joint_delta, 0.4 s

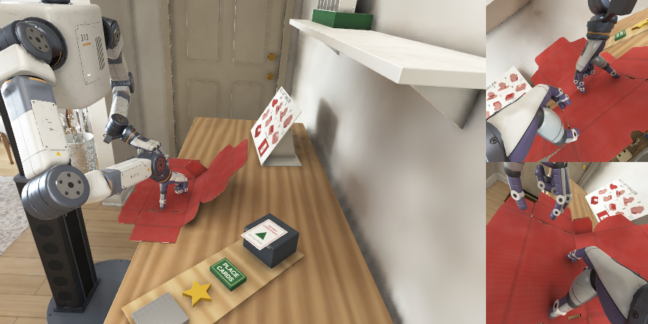R joints 27 37 -79 108 27 -40 11, 345 -19 835, 2 3 -100, 44 90 3, 96, tips 15 -13 123, 24 106 124, 6 107 125, -10 40 66, -21 39 60. L joints -12 47 -71 126 -57 -60 90, 255 105 883, 33 -13 -94, -92 17 -35, 50, tips 15 -15 125, 24 -79 125, 6 -79 125, -10 -40 66, -21 -39 60. Torso joints 857. Camera 574 -954 1485, 2 89 -46, 100 1 6

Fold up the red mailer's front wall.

R503490494482508489499494t502504501i500500500m499499501r500500500l500500500 L463545442409188582681499t500500500i500500500m500500500r500500500l500500499
